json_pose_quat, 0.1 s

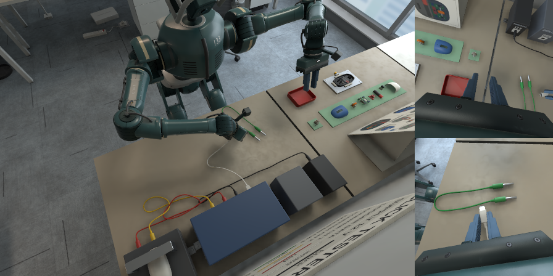R 401 28 46, -20 52 -83, 93 37 1, 15. L 414 330 183, 43 0 -90, 0 -100 0, 27. Base. Camera 767 -297 813, -44 21 -87, 44 90 0
{"right": {"position": [0.401, 0.028, 0.046], "rotation": [0.241, -0.534, -0.793, -0.167], "gripper": 0.015}, "left": {"position": [0.414, 0.330, 0.183], "rotation": [0.001, -0.976, 0.001, -0.219], "gripper": 0.027}, "base": [0.000, 0.000, 0.000]}

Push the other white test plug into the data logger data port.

{"right": {"position": [0.429, 0.037, 0.072], "rotation": [0.219, -0.629, -0.720, -0.196], "gripper": 0.000}, "left": {"position": [0.414, 0.331, 0.183]}}
